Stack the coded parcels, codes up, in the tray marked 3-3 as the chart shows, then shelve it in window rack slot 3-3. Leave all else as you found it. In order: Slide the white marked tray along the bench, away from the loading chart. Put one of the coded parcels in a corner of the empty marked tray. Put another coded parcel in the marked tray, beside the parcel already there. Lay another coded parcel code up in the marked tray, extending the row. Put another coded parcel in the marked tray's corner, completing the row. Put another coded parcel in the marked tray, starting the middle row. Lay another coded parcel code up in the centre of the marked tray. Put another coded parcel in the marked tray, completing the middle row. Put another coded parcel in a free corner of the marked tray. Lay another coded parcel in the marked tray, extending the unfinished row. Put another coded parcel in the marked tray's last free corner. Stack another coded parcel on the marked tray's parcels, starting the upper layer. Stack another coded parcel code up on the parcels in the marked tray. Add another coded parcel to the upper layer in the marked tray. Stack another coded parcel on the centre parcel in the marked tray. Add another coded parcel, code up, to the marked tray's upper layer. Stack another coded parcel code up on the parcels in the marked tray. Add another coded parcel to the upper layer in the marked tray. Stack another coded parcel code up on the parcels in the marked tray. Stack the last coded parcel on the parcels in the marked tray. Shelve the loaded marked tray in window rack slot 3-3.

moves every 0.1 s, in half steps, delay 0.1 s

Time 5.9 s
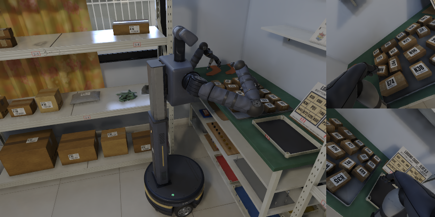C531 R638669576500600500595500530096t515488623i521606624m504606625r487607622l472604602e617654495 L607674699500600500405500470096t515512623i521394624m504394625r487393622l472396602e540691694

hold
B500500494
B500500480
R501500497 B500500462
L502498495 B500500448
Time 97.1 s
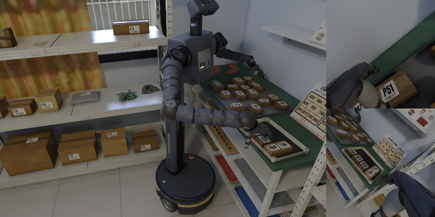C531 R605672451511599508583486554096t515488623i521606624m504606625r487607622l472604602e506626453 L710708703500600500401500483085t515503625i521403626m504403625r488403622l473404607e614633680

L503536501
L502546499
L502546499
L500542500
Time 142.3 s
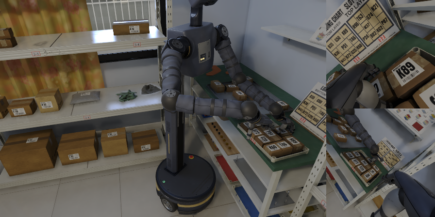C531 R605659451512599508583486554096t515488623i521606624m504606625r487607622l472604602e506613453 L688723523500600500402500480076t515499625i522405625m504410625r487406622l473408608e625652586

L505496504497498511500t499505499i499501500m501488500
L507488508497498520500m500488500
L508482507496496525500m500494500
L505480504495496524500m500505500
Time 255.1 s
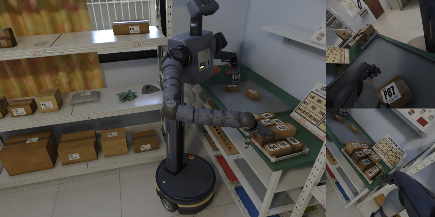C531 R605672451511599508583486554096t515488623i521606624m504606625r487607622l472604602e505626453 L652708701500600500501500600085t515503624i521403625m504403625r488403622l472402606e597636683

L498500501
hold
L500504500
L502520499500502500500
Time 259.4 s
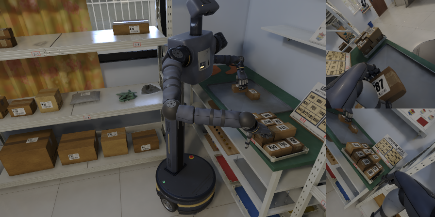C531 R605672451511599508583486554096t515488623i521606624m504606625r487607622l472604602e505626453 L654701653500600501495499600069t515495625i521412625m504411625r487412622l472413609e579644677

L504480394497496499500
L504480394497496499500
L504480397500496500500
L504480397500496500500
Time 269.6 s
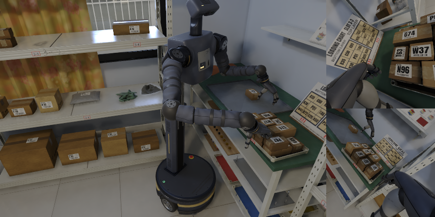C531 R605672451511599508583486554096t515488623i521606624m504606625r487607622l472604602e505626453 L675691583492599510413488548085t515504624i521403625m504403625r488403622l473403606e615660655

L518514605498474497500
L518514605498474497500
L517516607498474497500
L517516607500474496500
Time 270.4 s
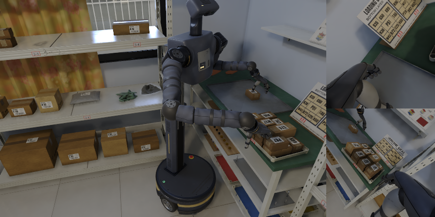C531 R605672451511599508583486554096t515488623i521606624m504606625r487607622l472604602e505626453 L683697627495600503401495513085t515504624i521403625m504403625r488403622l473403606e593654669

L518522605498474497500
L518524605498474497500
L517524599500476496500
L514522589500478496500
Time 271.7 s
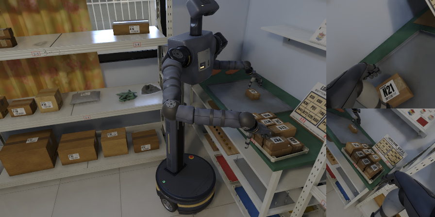C531 R605672451511599508583486554096t515488623i521606624m504606625r487607622l472604602e505626453 L689706665500600500402500482085t515503624i521403625m504403625r488403622l473403606e586653670

L502538499
L502546499
L500546500
L500540500
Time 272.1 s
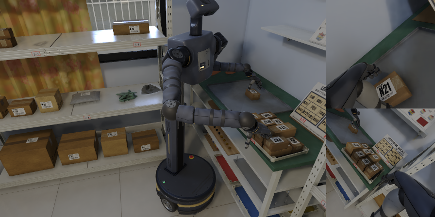C531 R605672451511599508583486554096t515488623i521606624m504606625r487607622l472604602e505626453 L690713664499600500402499482085t515503624i521403625m504403625r488403622l473403606e587655668

L500534500
L498522501
L500512500
hold
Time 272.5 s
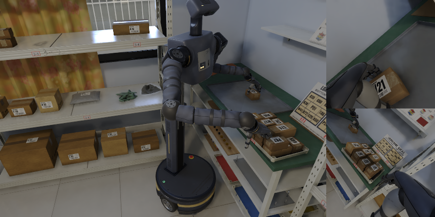C531 R605672451511599508583486554096t515488623i521606624m504606625r487607622l472604602e505626453 L690720665500600500402500482085t515503624i521403625m504403625r488403622l473403606e587657666

hold
Lt500496500i500505500m500504500r500504500l500503502
Lt500495500m500505500l500504502
Li500506500m500505500r500505500
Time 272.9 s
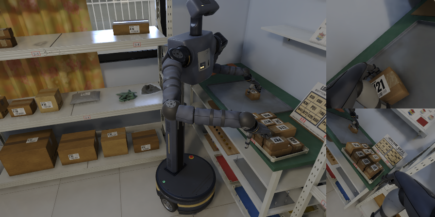C531 R605672451511599508583486554096t515488623i521606624m504606625r487607622l472604602e505626453 L690721665500600500402500482081t515501625i521406625m504405625r488405622l473405607e587658665

Lt500496500i500506500m500505500r500505500l500504502
Lt500495500i500506500m500505500r500505500
Li500506500m500505500r500505500l500505501
Lt500501500i499500500m500505500r500505500l500505500
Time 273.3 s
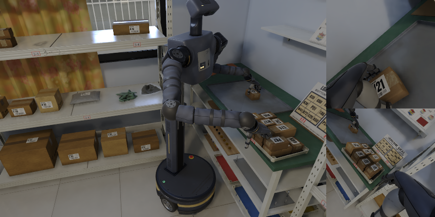C531 R605672451511599508583486554096t515488623i521606624m504606625r487607622l472604602e505626453 L690721665500600500402500482071t515498624i521412625m504411625r488411622l473411609e587658665

Lt500496500i500502500m500501500r500505500l499504500
Lt500488501i500504501l499496499
Lt500482500i500508500m500502499r500502500
Lt499483500l500495499
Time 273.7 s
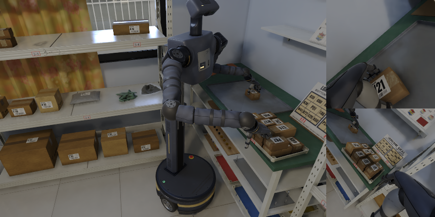C531 R605672451511599508583486554096t515488623i521606624m504606625r487607622l472604602e505626453 L690721664500600500402500482070t516497625i521413626m504412625r488414622l473412610e587658665

L500496500i500509500m500504500
L500488500r500503500
L499468498499502498500
L499450489l500501500
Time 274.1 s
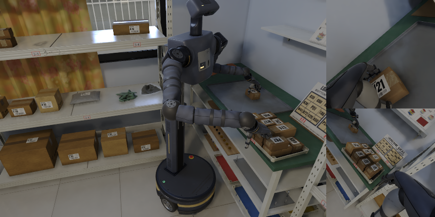C531 R605672451511599508583486554096t515488623i521606624m504606625r487607622l472604602e505626453 L690718664500600500402500483069t516496625i521413626m504413625r488414622l473410609e587657667

L499440462500510500500
L499442429501518502500
L499450409500522500500
L500460399500526500500l500501500
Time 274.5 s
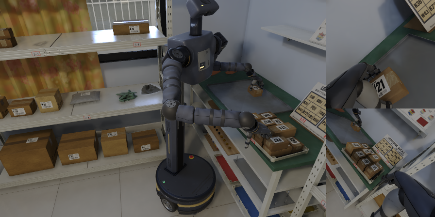C531 R605672451511599508583486554096t515488623i521606624m504606625r487607622l472604602e505626453 L689707653500600500400500492069t516496625i521413626m504413625r488414622l473412609e586655668

L501466396500526500500
L501470396500526500500
L499472397498526501500
L498472395498528501500
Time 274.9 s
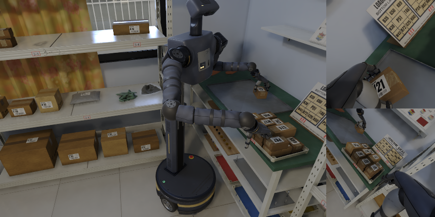C531 R605672451511599508583486554096t515488623i521606624m504606625r487607622l472604602e505626453 L689699627500600500401500514069t516496625i521413626m504413625r488414622l473413609e594656667

L498474395500528500500
L500476394500526500500
L499476393498526501500
L499476393498528501500
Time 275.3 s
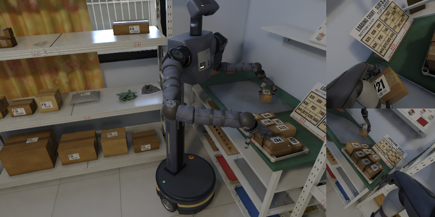C531 R605672451511599508583486554096t515488623i521606624m504606625r487607622l472604602e505626453 L689694607500600500405500532069t516496625i521413626m504413625r488414622l473413609e602657664

L500478394500528500500
L500480394500526500500
L499484393498526501500
L497486394498528501500
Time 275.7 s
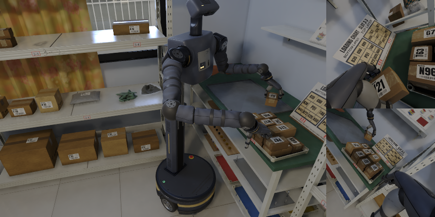C531 R605672451511599508583486554096t515488623i521606624m504606625r487607622l472604602e505626453 L689689583500600501414499551069t516496625i521413626m504413625r488414622l473413609e617658657

L499486393499528498500
L499490393499526498500
L498492391498526501500
L498494391498528501500
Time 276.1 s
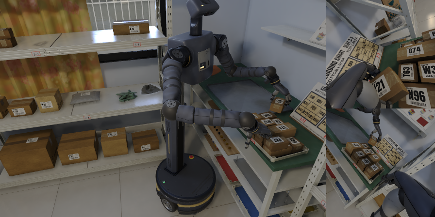C531 R605672451511599508583486554096t515488623i521606624m504606625r487607622l472604602e505626453 L689687556500600501428499570069t516496625i521413626m504413625r488414622l473413609e632660638

L498496391498528501500
L499500393498528501500
L499502393499528498500t501486500i499509500l500501500
L498504391499526498500
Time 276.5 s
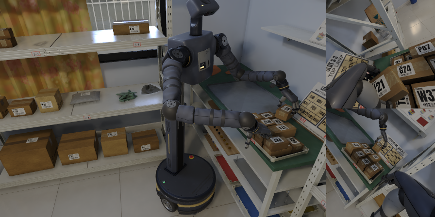C531 R605672451511599508583486554096t515488623i521606624m504606625r487607622l472604602e505626453 L689687531500600501446499584069t516496625i521413626m504413625r488414622l473413609e640660619

L498508391498526501500
L497510394498526501500
L498512400499526498500
L499514409499524498500
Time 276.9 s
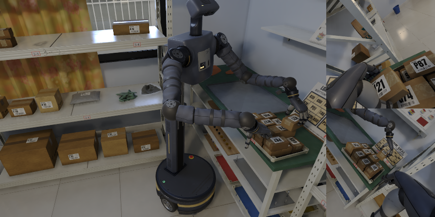C531 R605672451511599508583486554096t515488623i521606624m504606625r487607622l472604602e505626453 L688689507500600501464499593069t517496625i521413626m504413625r488414622l473414609e644655598

L499512429497518499500
L498508453497512499500
L499504478t499486500l499501500
hold
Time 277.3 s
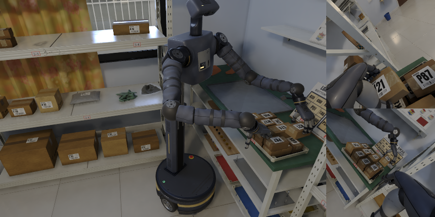C531 R605672451511599508583486554096t515488623i521606624m504606625r487607622l472604602e505626453 L688691496500600501473499596069t517496625i521413626m504413625r488414622l473414609e644651587

hold
hold
L498510501500506500500
L496520500498510501500t498486500l500501500
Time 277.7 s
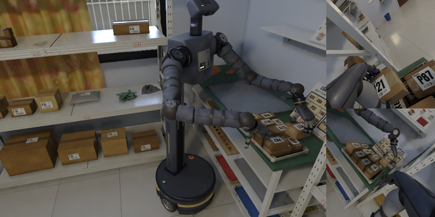C531 R605672451511599508583486554096t515488623i521606624m504606625r487607622l472604602e505626453 L688692496500600500475500597069t517497625i521413626m504413625r487414622l472414609e644652588

L496532500
L498542501500502500500
L498546501
L500544500
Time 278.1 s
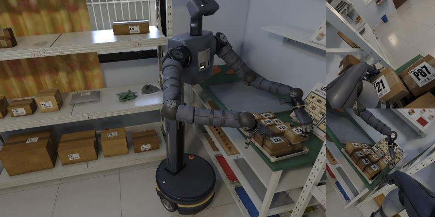C531 R605672451511599508583486554096t515488623i521606624m504606625r487607622l472604602e505626453 L688699496500600500478500598069t516497625i520413626m504413625r487414622l472415609e643653587

L500540500
L500532500
L500522500
L500514500t499489500i500506500m500502500l500501500
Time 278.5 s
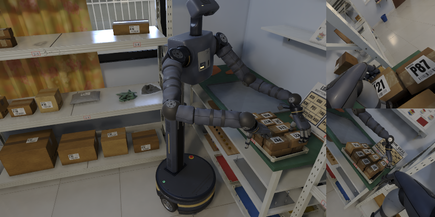C531 R605672451511599508583486554096t515488623i521606624m504606625r487607622l472604602e505626453 L688708496500600500478500598069t516497625i520413626m504413625r487414622l472415609e641654586

Lt500496500i500502500m500501500r500501500
L498502501t500501500i500499500m500499500r500499500l500499500
Lt500502500i500498500m500498500r500497500
Lt500503500i500497500m500496500r500496500l500496500
Lt500503500i500496500m500496500r500496500l500496500
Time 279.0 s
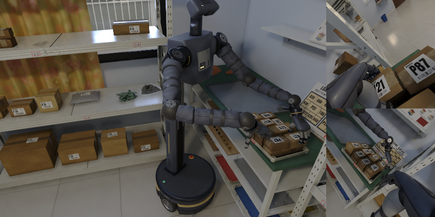C531 R605672451511599508583486554096t515488623i521606624m504606625r487607622l472604602e505626453 L687709496500600500478500598072t516499624i521412626m504412625r487413622l472414609e641654585

L501500502i500497500
Lt500502500l500499500
hold
L502494499508500502500
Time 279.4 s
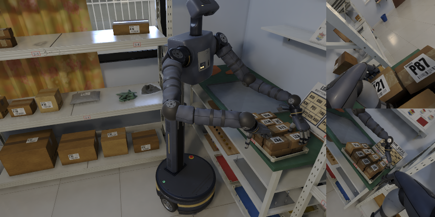C531 R605672451511599508583486554096t515488623i521606624m504606625r487607622l472604602e505626453 L688709496500600500478500598079t516502624i521408626m504408625r487409622l472410609e641654586

L504490495516498505500
L505488493524498505500t500499500i500499500m500498500r500497500l500497499
L502488492526498506500t500498500i500498500l500495498
L503486494524498505500
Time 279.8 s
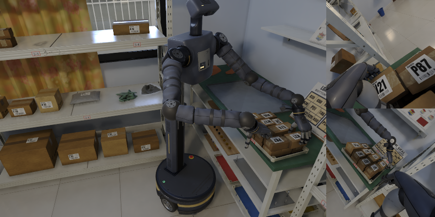C531 R605672451511599508583486554096t515488623i521606624m504606625r487607622l472604602e505626453 L688707496496599514477486596080t516502624i521408626m504407625r487407622l472408608e643647577

L502490496518498504500t499496500i500503500m500504500r500504500l501504501
L501494502511498503500t499495500
L499498507t499495500i500504500m500505500r500504500l500504501
L499500510t500495500i500504500m500504500r500504500
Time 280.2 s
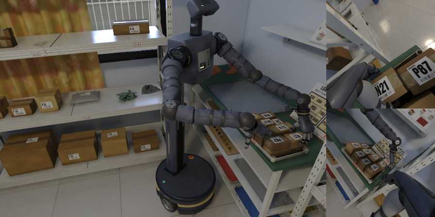C531 R605672451511599508583486554096t515488623i521606624m504606625r487607622l472604602e505626453 L688705496493597525476474594073t515497624i521410626m504410625r487410622l474413610e644642572

L499500510t500499500i500499500m501500500
L498500508t500496500i500501500m500501500
L497498506t500499500r500499500l499495499
L499494503t499500500
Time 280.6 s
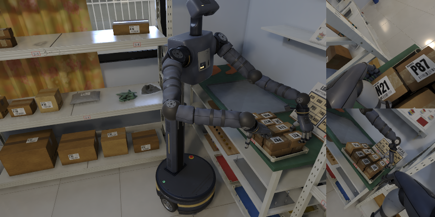C531 R605672451511599508583486554096t515488623i521606624m504606625r487607622l472604602e505626453 L688706498493597525476474594068t515494624i521411626m504411626r487413622l474415610e644644574

L502488499t500501500l499495499
L501474497
L500460500
L500458500
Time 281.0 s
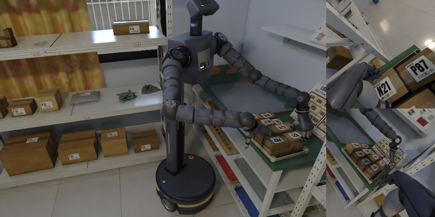C531 R605672451511599508583486554096t515488623i521606624m504606625r487607622l472604602e505626453 L688701497493597525476474594067t515494624i521412626m504412626r487412622l473410609e645643575

L500464500
L500480500
L500494500
hold
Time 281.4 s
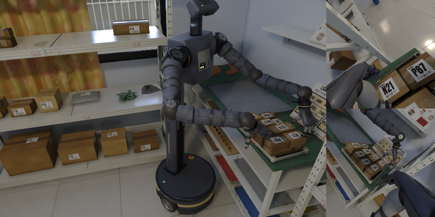C531 R605672451511599508583486554096t515488623i521606624m504606625r487607622l472604602e505626453 L688695497493597525476474594067t515494624i521412626m504412626r487412622l472410609e646643576

L500500500
L500498500
R500490500e500488500 L500488500e500488500
R500472500e500472500 L500472500e500472500
R500458500e500460500 L500458500e500462500
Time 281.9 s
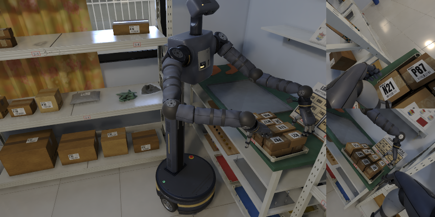C531 R605669451511599508583486554096t515488623i521606624m504606625r487607622l472604602e505623453 L688692497493597525476474594067t515494624i521412626m504412626r487412622l472410609e646640575

R499454503e500458500 L498454501e501460502
R499456503e500460500 L498456501e501460502
R500466500e501464502 L501468502e498462501
R500484500e501478502 L500484500e497476499
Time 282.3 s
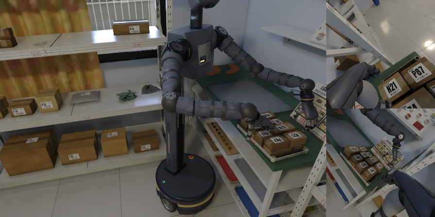C531 R605660451511599508583486554096t515488623i521606624m504606625r487607622l472604602e506614453 L688683497493597525476474594067t515494624i521412626m504412626r487412622l472410609e646631576

hold
hold
hold
hold
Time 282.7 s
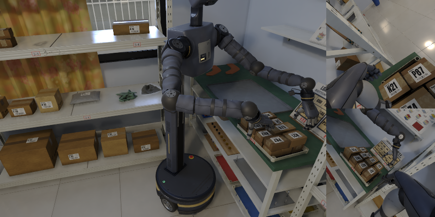C531 R605659451511599508583486554096t515488623i521606624m504606625r487607622l472604602e506613453 L688683497493597525476474594067t515494624i521412626m504412626r487412622l472410609e646630576

R498502501501508502500t500502501i500498501m500497500r500498500l500498501 L497500506500492500500t500498500i500501500m500503500r500502500l500503500
R498506504502518503500t500510501i500490501m500489500r500489500l500492504 L492502514499482503500t500489500i500510500m500511500r500511500l500511500
R494510506505528504500t500511501i500489501m500488500r500488500l500492504 L486504520498470505500t500488500i500511500m500512500r500512500l500512500
R492512507506536506500t500514500i500488500m500488500r500488500 L483504523498460505500t500489500i500511500m500512500r500512500l500512500
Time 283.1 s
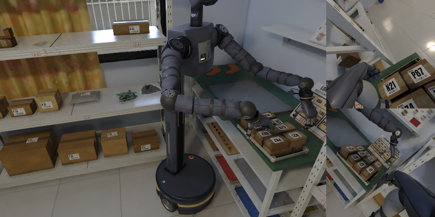C531 R604661451510599508589487543086t515496624i521596626m504597625r488597622l472598606e503613453 L686683500488597523464474590051t515486625i520420626m504421626r487421622l473420609e645633579

R493516508507544508500t500512500i500489500m500488500r500488500l501495503 L477506529498454508500t500490500i501512500m500513500r500512500l500512500
R493520508508548509500t500513500i500488500m500488500r500488500l501488503 L477508532498450508500t500491500i501513500m500513500r500513500l500512500
R493520508508550509500t500514500i500488500m500488500r500488500l500486503 L476510534498448508500t500490500i500513500m500508500r500511500l500507500
R493520508508552509500t500513500i500489500m500488500r500488500l500488501 L475508533498446508500t500490500i500507500m500506500l500505500
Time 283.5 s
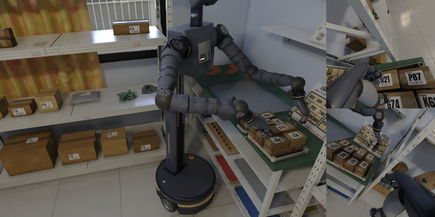C531 R603665453507599511599492508056t515512624i521582626m504583625r488583622l473585610e497612454 L681685506475596514435473571025t515475625i521434626m504436626r487435622l473433609e641642588

R492520509508552509500t500510500i500488500m500488500r500488500l500494499 L475508533499446510500t500499499i500502499m500502499l500503500
R492520509509552511500t500509500i500488500m500488500r500488500l500493499 L475508533499446510500t501495499i500505499m500504499
R493520508509552511500t500509500i500487500m500488500r500488500l500490500 L473510534498446508500t500499500i500502500m500501500
R493520508508552509500t500509500i500494500m500493500r500495500l500489500 L473510534498448508500t500493499i500504500m500502500
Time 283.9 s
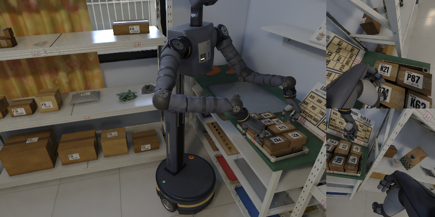C531 R601670455504599515595501469029t515524624i521567626m504568626r488568622l473574609e496614455 L675686513466594499413469539015t515469624i521440625m504439625r487438622l473436609e634649594

R492518507506552510500t500508500i500494500m500495500r500494500l500489500e507514505 L471508535495446507500t501489497i500505498m500502499
R492520507506552510500t500504500m500496500l500495500 L471508535493444504500t500499500i500499500m500499500
R493520508508552509500t500499500i500498500m500499500l500496500 L471510537492446502500t500503501m500499500
R493520508509552508500t500507498i500495499m500497499 L470510536490446503500t499506502e466522538
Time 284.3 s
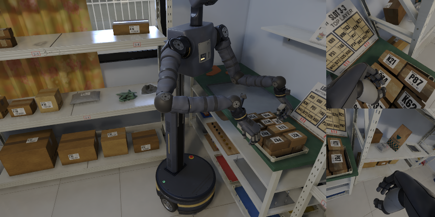C531 R599674457503598519575510435017t515530624i521562626m504562626r488562622l472565610e498619456 L668688520467592480406467503010t515465623i521440625m504439625r487438622l473436609e623657600

R492520509509552504500t500502500i500499500m500499500 L469510534490444503500e470518536
R491520508510552497500t500506499i500497499m500498500 L471508535492444502500e468516532
R489522509510552494500t500498501i500502500m500501500 L469508534493446504500e467516528
R486522508512552493500 L469508534492448502500e472512527
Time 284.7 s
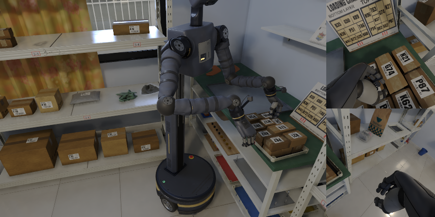C531 R597679459512596524544516412010t515535624i521559625m504561625r488562622l472564610e499625459 L662690527478590461413464466014t515468624i521439625m504439625r487438622l473436609e616660608

R489522509512554493500m500501500 L471508530492452502500e475508525
R490522510511554496500t500499500 L477508524495460503500e474508515
R490522510511552496500 L484506516497470502500e482506508
R491522508510552494500 L490504510497480502500e491502508
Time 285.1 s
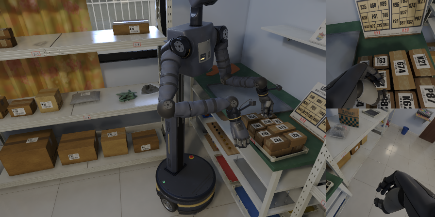C531 R595683461527593524506524403014t515532624i521561625m504562625r488562622l472564610e500631463 L657692532491587452428461442014t515468624i521439625m504439625r487438622l473436609e611662612

R490522510510552494500 L496502505e497500506
R490520510510552494500 L499500503500498500500e499500503
R490520510510552494500
R490520510510552494500 L500500500
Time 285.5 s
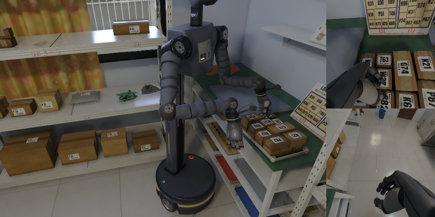C531 R594687463539590519474531409014t515532624i521561625m504562625r488562622l472564610e501636467 L657692533493587451431460440014t515468624i521439625m504439625r487438622l473436609e610662612

R492520509510544494500
R493516508509536495500e506518515
R494510506505528497500
R496508505504518500500
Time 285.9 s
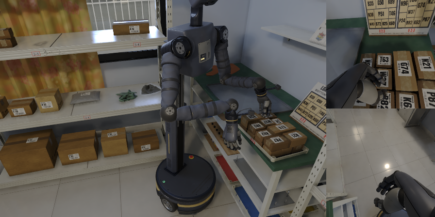C531 R592691464548587511446539425014t515532624i521561625m504562625r488562622l472564610e503642473 L657692533492587451431460440014t515468624i521439625m504439625r487438622l473436609e611662612

hold
R500500500500502500500
hold
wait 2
B500500495
